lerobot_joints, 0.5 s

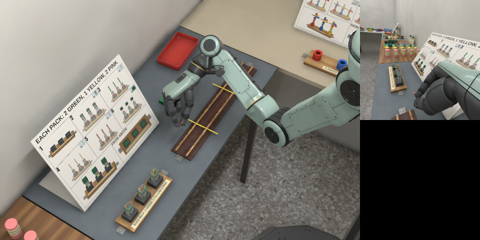R joints 25 22 90 56 -108 -39, 573 -24 126, -25 43 -87, 73 67 13, 0, tips 18 47 148, 22 66 150, 8 53 82, -14 50 73. Torso joints 676. Base. Camera 132 928 1449, 26 -57 -78, -90 -43 1
{"j1.pos": 24.8, "j2.pos": 22.2, "j3.pos": 89.6, "j4.pos": 55.6, "j5.pos": -108.5, "j6.pos": -38.8, "grip.pos": 0, "thumb_x.pos": 17.9, "thumb_y.pos": 46.9, "thumb_z.pos": 148.4, "index_x.pos": 22.0, "index_y.pos": 66.1, "index_z.pos": 150.0, "middle_x.pos": 8.3, "middle_y.pos": 52.8, "middle_z.pos": 82.1, "ring_x.pos": -13.5, "ring_y.pos": 49.6, "ring_z.pos": 73.1, "t1.pos": 675.8, "forward.pos": 0.0, "left.pos": 0.0, "turn_left.pos": 0.0}

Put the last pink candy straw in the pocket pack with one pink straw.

{"j1.pos": 13.7, "j2.pos": 23.4, "j3.pos": 85.3, "j4.pos": 58.3, "j5.pos": -101.7, "j6.pos": -15.4, "grip.pos": 0, "thumb_x.pos": 18.7, "thumb_y.pos": 50.4, "thumb_z.pos": 147.5, "index_x.pos": 22.9, "index_y.pos": 63.6, "index_z.pos": 149.4, "middle_x.pos": 8.3, "middle_y.pos": 52.8, "middle_z.pos": 82.8, "ring_x.pos": -13.5, "ring_y.pos": 49.7, "ring_z.pos": 73.5, "t1.pos": 675.8, "forward.pos": 0.0, "left.pos": 0.0, "turn_left.pos": 0.0}
